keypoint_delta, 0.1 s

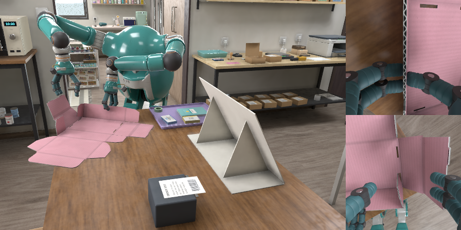R -474 388 1201, 0 100 0, -97 0 26, 74, tips 0 -46 145, 12 44 146, -12 45 147. L -309 502 1270, -9 95 -31, -26 -32 -91, 0, tips 0 10 129, 12 -5 131, -12 -4 130. Base. Camera 545, 1 38 93, 100 -2 0

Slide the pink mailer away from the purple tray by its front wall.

R538523486501500500501500500t500500500i500500500m500500500 L499500500498500499499500499t500492495i500508496m500506496 B500500500
